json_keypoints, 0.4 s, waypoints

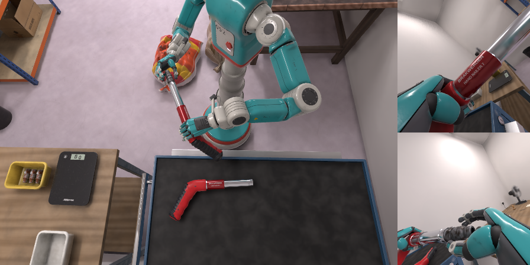R 341 11 1099, 43 90 0, 84 -40 37, 31, tips 10 10 82, 16 51 83, 4 51 83, -6 27 41, -15 26 38. L 423 173 1081, 47 -33 -81, -76 31 -57, 0, tips 10 -25 79, 13 -36 80, 3 -34 79, -8 -34 77, -19 -46 72. Camera 516 388 1685, -18 -28 -94, -73 68 -6
{"right": {"points": [290.0, -97.3, 1098.8, 320.1, 21.3, 1089.7, 362.7, 1.0, 1108.4], "thumb": [9.8, 10.4, 82.4], "index": [15.9, 51.4, 83.2], "middle": [4.1, 50.8, 82.9], "ring": [-6.4, 27.3, 41.4], "little": [-14.5, 26.2, 37.5]}, "left": {"points": [366.5, 212.7, 1178.5, 415.7, 175.7, 1075.0, 431.2, 169.5, 1086.6], "thumb": [9.8, -24.7, 79.2], "index": [13.4, -35.8, 80.0], "middle": [2.7, -34.0, 78.5], "ring": [-7.9, -34.1, 77.0], "little": [-18.8, -45.6, 71.9]}}

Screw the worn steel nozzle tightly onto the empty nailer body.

{"right": {"points": [289.9, -96.3, 1098.1, 334.2, 15.5, 1073.9, 347.1, 9.4, 1122.3], "thumb": [9.9, 10.5, 82.5], "index": [15.9, 51.2, 83.2], "middle": [4.1, 50.9, 83.4], "ring": [-6.4, 26.3, 43.7], "little": [-13.5, 26.2, 39.7]}, "left": {"points": [366.7, 213.4, 1179.3, 415.7, 176.3, 1075.7, 431.0, 170.1, 1087.1], "thumb": [14.6, -51.1, 62.3], "index": [13.0, -22.9, 74.4], "ring": [-7.7, -33.1, 76.6], "little": [-18.8, -44.9, 71.9]}}
